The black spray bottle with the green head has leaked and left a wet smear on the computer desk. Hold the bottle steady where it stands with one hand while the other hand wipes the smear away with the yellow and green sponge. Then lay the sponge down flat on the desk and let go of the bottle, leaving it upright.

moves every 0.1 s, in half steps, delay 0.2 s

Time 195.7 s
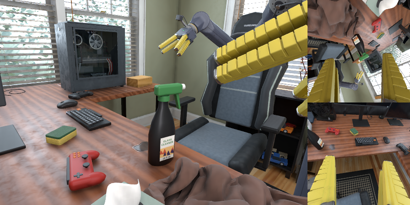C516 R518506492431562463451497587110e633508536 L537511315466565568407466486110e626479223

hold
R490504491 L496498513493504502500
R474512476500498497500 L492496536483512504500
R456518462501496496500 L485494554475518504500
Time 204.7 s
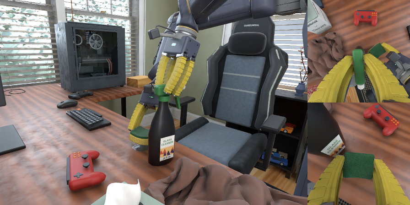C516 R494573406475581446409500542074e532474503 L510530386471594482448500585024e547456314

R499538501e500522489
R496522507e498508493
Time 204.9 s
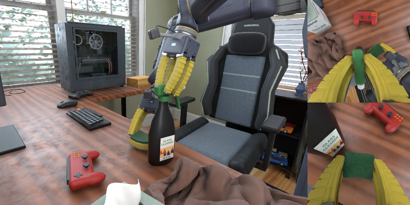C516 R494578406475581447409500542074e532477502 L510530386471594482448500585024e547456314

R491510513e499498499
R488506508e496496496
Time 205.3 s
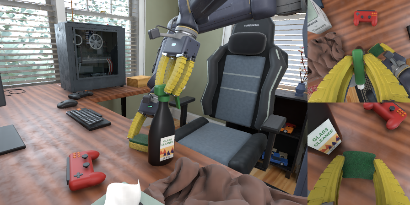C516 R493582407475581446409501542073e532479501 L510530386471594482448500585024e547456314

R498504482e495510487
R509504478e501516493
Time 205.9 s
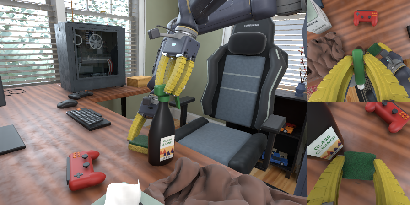C516 R494582403475581447409500542073e531481499 L510530386471594482448500585024e547456314

R515504528e515498522
R502504537e509488519
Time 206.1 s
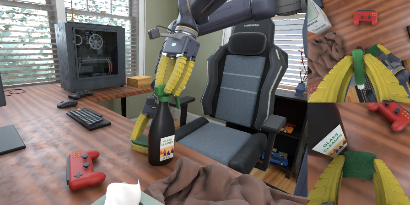C516 R497582404475581446409500542073e534482502 L510530386471594482448500585024e547456314

R485504537e500480511
R464504530e487474493
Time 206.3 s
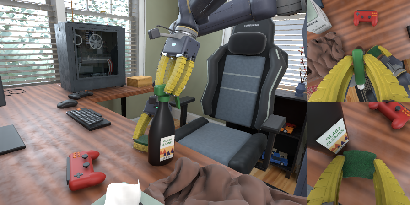C516 R498582407475581446409500542074e534482503 L510530386471594482448500585024e547456314

R451504518e475472477
R450502495e469478463
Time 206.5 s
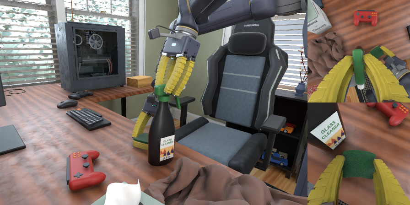C516 R495582411475580446409500542073e534479504 L510530386471594482448500585024e547456314

R456502473e468488455
R477504454e477508460
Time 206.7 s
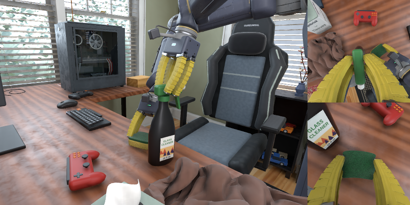C516 R491582412475581446409501542073e532477502 L510530386471594482448500585024e547456314

R502504448e490526472
R533504465e510534501
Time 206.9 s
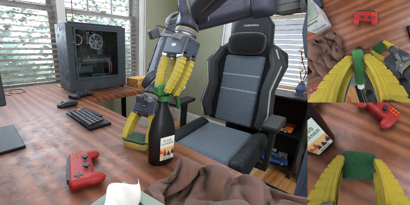C516 R487582408475581446409501542073e529475498 L510530386471594482448500585024e547456314

R552502488e525534526
R551502506e528526534
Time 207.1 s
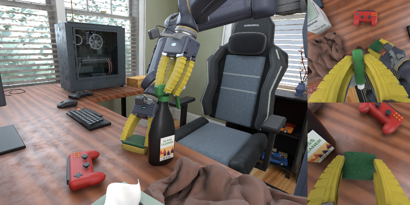C516 R488582403475581446409500542073e528477495 L510530386471594482448500585024e547456314

R543504515e525516532
R546504526e528512537
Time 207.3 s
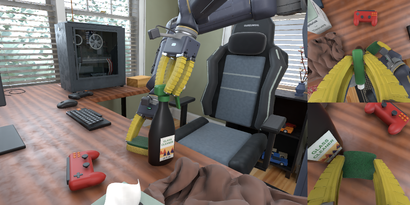C516 R494582402475581447409500542073e530480497 L510530386471594482448500585024e547456314

R550504538e533506544
R515504552e523488534
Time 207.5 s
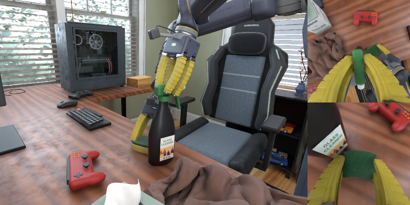C516 R497582404475581447409500542073e533482500 L510530386471594482448500585024e547456314

R470504556e501466514
R437504542e474456484
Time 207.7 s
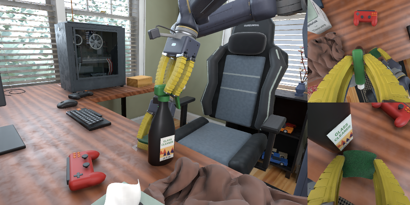C516 R502582408475581447409500542074e536483505 L510530386471594482448500585024e547456314

R420504519e454452455
R420502483
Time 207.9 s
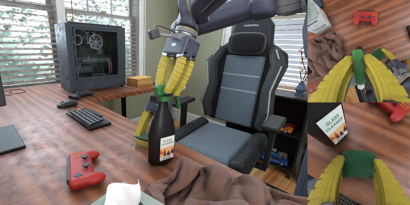C516 R498582414475581446409500542073e537480507 L510530386471594482448500585024e547456314

R436502455
R474502430
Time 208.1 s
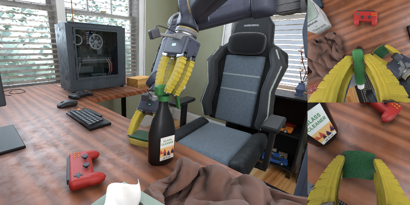C516 R489582415475580446410501543073e533475503 L510530386471594482448500585024e546456314

R510502427
R548504457
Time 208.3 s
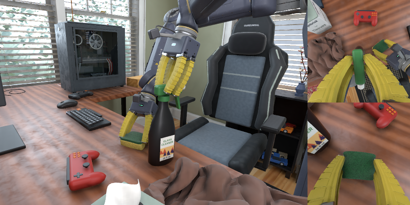C516 R484582409475581446409501542073e527472495 L510530386471594482448500585024e547456314

R566502493e534540540
R561502513e533526541
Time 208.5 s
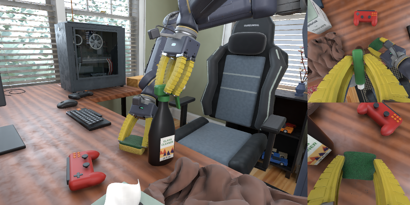C516 R486582402475581446409500542073e526476493 L510530386471594482448500585024e547456314

R546504518e527516533
R551504528e531512540
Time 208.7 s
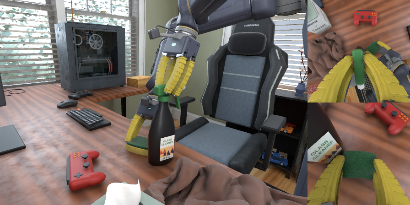C516 R495582402475581447409500542073e531481499 L510530386471594482448500585024e547456314

R554502539e536508547
R516504553e524488539
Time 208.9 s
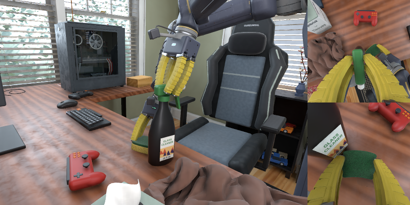C516 R498582404475581447409500542073e533482500 L510530386471594482448500585024e547456314

R467504559e501466514
R430504544e472452483
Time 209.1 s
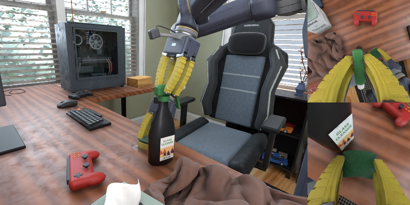C516 R503582408475581447409500542074e536483505 L510530386471594482448500585024e547456314

R416504518e450450451
R420502481
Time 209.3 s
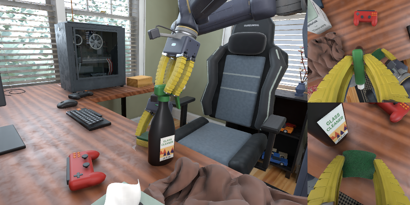C516 R498582414475581446409500542073e537480507 L510530386471594482448500585024e547456314

R439502452
R476502432
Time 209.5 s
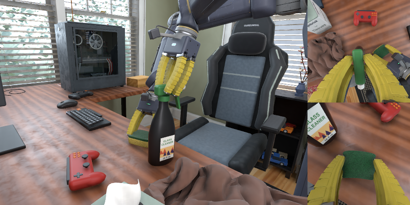C516 R489582415475581446410501543073e532474503 L510530386471594482448500585024e546456314

R510504427
R548504457e519550512
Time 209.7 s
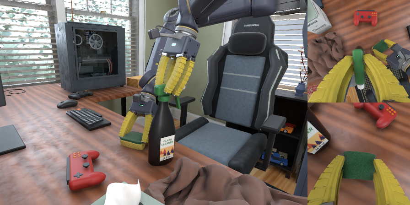C516 R484582409475581446409500542073e527472495 L510530386471594482448500585024e547456314

R568502492e534540540
R560502512e534528542
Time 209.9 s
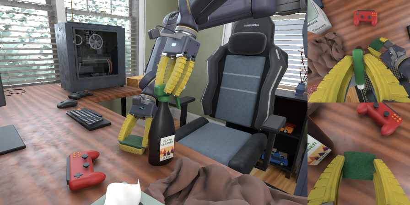C516 R486582402475581447409500542073e526476492 L510530386471594482448500585024e547456314

R546504518e528518537
R551504528e533512541
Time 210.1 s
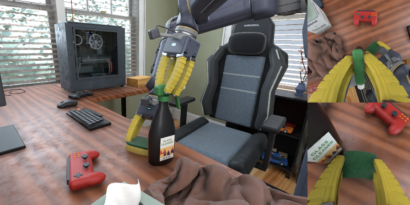C516 R494582402475581447409500542073e529480496 L510530386471594482448500585024e547456314

R554502539e537508548
R515504555e524488539
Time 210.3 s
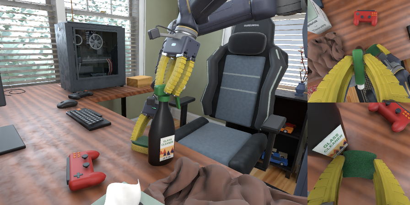C516 R498582404475581447409500542073e532482500 L510530386471594482448500585024e547456314

R467504559e499464516
R432504544e471452481
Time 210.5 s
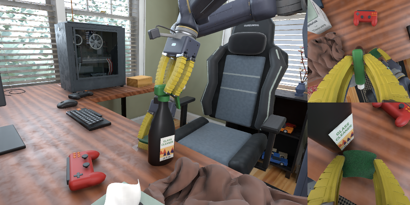C516 R502582410475581446409500542074e537482507 L510530386471594482448500585024e546456314

R416504518
R419502482
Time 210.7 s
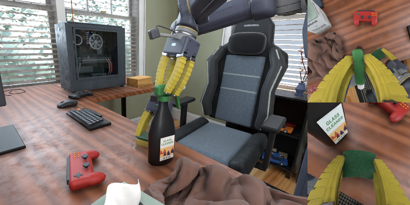C516 R498582414475581446409500542073e537479507 L510530386471594482448500585024e547456314

R439502452
R476504429
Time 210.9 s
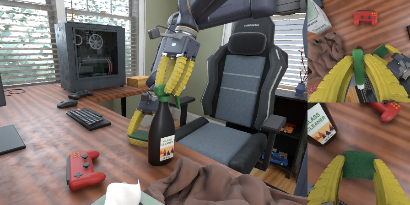C516 R489582415475581446410500543073e532474503 L510530386471594482448500585024e546456314

R511504426
R548504457e519548512
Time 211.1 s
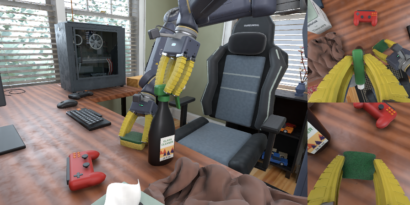C516 R484582409475581446409500542073e527472495 L510530386471594482448500585024e547456314

R565504489e531540534
R548502507e525524532
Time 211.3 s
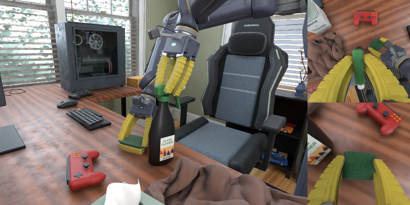C516 R486582402475581447409500542073e526476493 L510530386471594482448500585024e547456314

hold
hold
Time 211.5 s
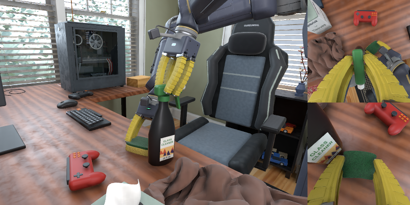C516 R493582402475581447409500543073e529480496 L510530386471594482448500585024e547456314

hold
hold
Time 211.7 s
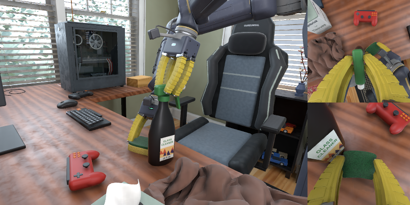C516 R494582402475581447409500542073e531481498 L510530386471594482448500585024e547456314

hold
hold
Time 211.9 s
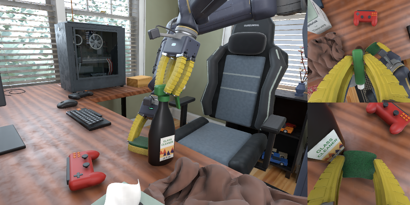C516 R494582402475581447409500542073e531481498 L510530386471594482448500585024e547456314

hold
hold
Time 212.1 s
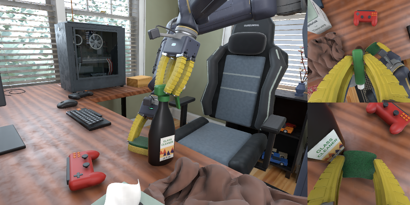C516 R494582402475581447409500542073e531481498 L510530386471594482448500585024e547456314

R492482500
R476462502
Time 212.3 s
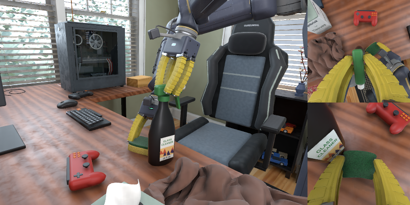C516 R494582402475581446409500542073e531481498 L510530386471594482448500585024e547456314

R451458506
R434468507e465434465
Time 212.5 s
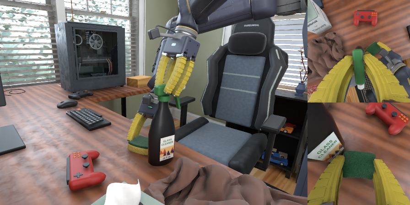C516 R492579402475581446409500542074e530480498 L510530386471594482448500585024e547456314

R444482505
R462492503
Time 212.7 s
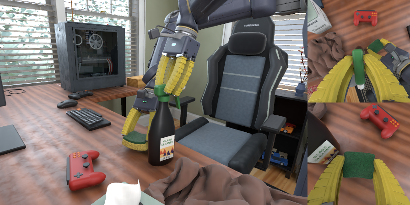C516 R487575403475581446409500543074e528474497 L510530386471594482448500585024e547456314

R475500504
R476500502
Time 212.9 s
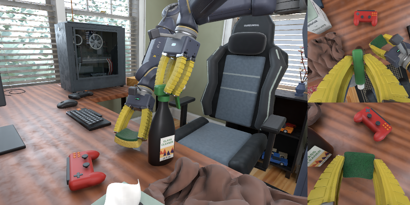C516 R481574403475581446409500542074e524468492 L510530386471594482448500585024e547456314

R477502501
R473502503e478468458
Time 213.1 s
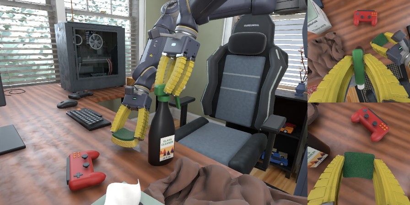C516 R478574404475581446409500542074e522464488 L510530386471594482448500585024e547456314

R470502503501502501500e477464449
R472500504e479466448
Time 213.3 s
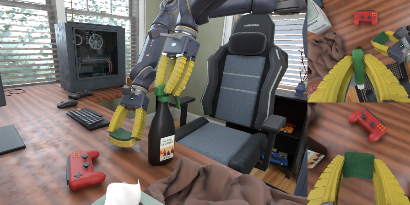C516 R476574404475581446409500542074e521463486 L510530386471594482448500585024e547456314

R479504502e487482464
R482508502e494500480
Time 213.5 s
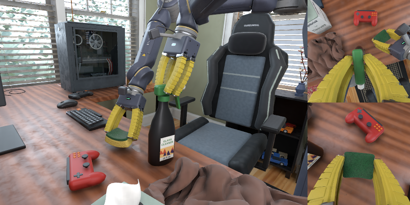C516 R473574404474581447410500543074e518459481 L510530386471594482448500585024e547456314

R483510504501498499500e498510490
R480512504
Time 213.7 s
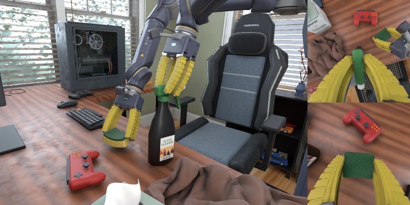C516 R471574404474581447410499543074e516456476 L510530386471594482448500585024e547456314

R479514502
R478514504
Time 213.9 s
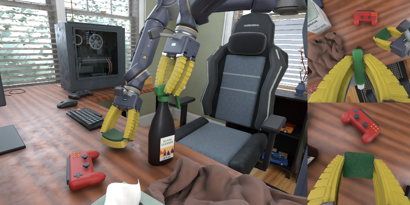C516 R469575405474581447410499543074e516457475 L510530386471594482448500585024e547456314

R482514502
R485522502
